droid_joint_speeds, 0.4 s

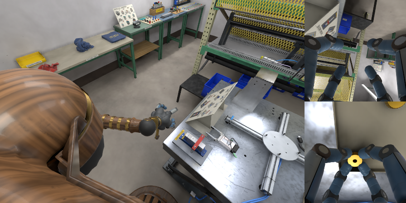R joints 68 69 -107 60 80 -65 -131, 645 -667 23, 0 0 -100, -62 79 0, 25, tips 0 -23 178, 22 0 177, 0 22 177, -23 0 178. L joints 87 58 -132 141 -12 -73 41, 562 237 229, 82 0 -58, -49 52 -70, 72, tips 0 46 179, 46 0 179, 0 -45 178, -45 0 179. Torso joints 481. Base. Camera 99 43 923, 53 38 -76, 57 -82 0

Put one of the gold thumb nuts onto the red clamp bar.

[0.12, 0.18, 0.01, 0.37, 0.03, -0.14, 0.15, 0.95, 0.000, 0.006, -0.005, -0.008, -0.001, -0.006, -0.001, -0.006, -0.005, 0.006, -0.002, -0.003, 0.00, 0.00, 0.00, 0.00, 0.00, 0.00, 0.00, 0.63, 0.000, 0.000, 0.000, 0.000, 0.000, 0.000, 0.000, 0.000, 0.000, 0.000, 0.000, 0.000, -0.001, 0.000, 0.000, 0.000]
